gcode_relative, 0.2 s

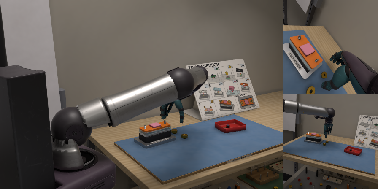R 658 83 87, 0 0 -100, -10 100 0, 77, tips 15 1 124, 21 92 126, 4 93 126, -12 93 121, -27 94 107. Base. Camera -451 -729 571, 72 64 -26, 66 -75 -1

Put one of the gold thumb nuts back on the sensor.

G91 G1 X5.7 Y-0.8 Z-17.0 A0.1 B0.1 C1.1 S76.4
